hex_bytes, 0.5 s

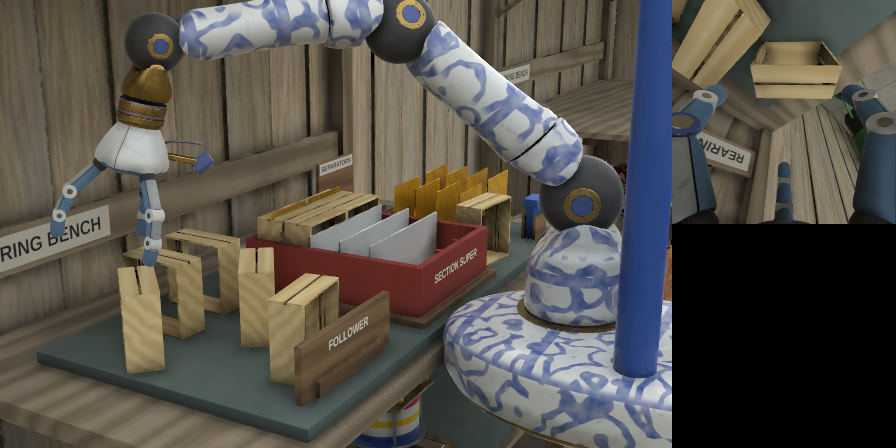R -287 330 1132, -25 97 -5, -24 -11 -96, 131, tips 0 -74 147, 64 37 147, -63 37 147. Base. Camera 1373, 0 27 96, 100 1 0

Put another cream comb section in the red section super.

8008008008008008001398008008008008008008008008008009107FF
